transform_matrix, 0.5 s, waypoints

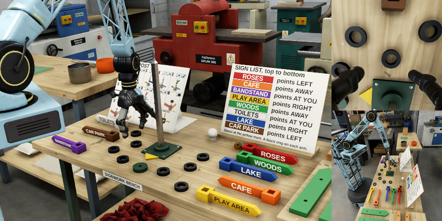R 544 243 83, -1 -1 -100, 93 38 -2, 78, tips 0 -52 176, 30 123 159, 0 49 178, -30 123 158. Base. Camera -79 -1100 711, 47 81 -36, 85 -53 -7
matrix: -0.378 0.926 -0.011 0.544 0.926 0.378 -0.013 0.243 -0.008 -0.015 -1.000 0.083; gripper: 0.078; thumb: 0.000 -0.052 0.176; index: 0.030 0.123 0.159; middle: 0.000 0.049 0.178; ring: -0.030 0.123 0.158
base: 0.000 0.000 0.000

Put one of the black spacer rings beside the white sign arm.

matrix: -0.338 0.941 0.005 0.554 0.941 0.338 -0.008 0.251 -0.010 0.002 -1.000 0.041; index: 0.030 0.125 0.157; ring: -0.030 0.125 0.157
